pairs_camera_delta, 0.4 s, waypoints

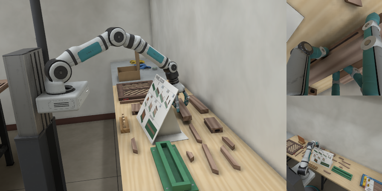R 238 59 1904, 30 91 28, 95 -30 -3, 46, tips 0 -32 144, 98 -35 141, 14 27 144, -14 27 144, -99 -35 140. Base. Camera 644, -8 -96 -27

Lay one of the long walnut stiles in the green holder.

position x=+5 y=-56 z=-41 rotation rx=-0.5 ry=+2.1 rz=+1.1 grip=-15 thumb thumb_x=+0 thumb_y=+36 thumb_z=-24 index index_x=+2 index_y=+2 index_z=-1 middle middle_x=-5 middle_y=-33 middle_z=-17 ring ring_x=+5 ring_y=-33 ring_z=-17 little little_x=+0 little_y=+3 little_z=+1 | base forward=+0 left=+0 turn_left=+0.0
